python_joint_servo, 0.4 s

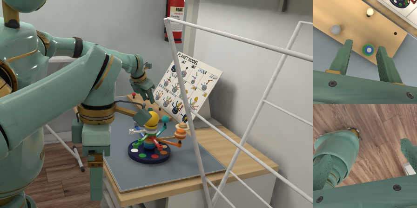R joints 139 88 -109 134 150 -128 93, 338 -367 245, 0 0 -100, 0 -100 0, 110. L joints 73 70 -70 106 77 -91 -77, 547 441 100, 40 28 -87, 59 -81 1, 40. Torso joints 251. Base. Camera 353 -890 601, 16 92 -36, 99 -15 7
right.servo_j([2.426, 1.544, -1.899, 2.343, 2.614, -2.239, 1.624])
right.gripper.move(0.110)
left.servo_j([1.266, 1.214, -1.230, 1.853, 1.349, -1.596, -1.336])
left.gripper.move(0.040)
torso.move(0.251)
base.move(0.000, 0.000, 0.000)

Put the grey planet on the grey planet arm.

right.servo_j([2.426, 1.543, -1.899, 2.343, 2.614, -2.240, 1.625])
left.servo_j([1.201, 1.311, -1.216, 1.761, 1.309, -1.407, -1.521])
left.gripper.move(0.037)
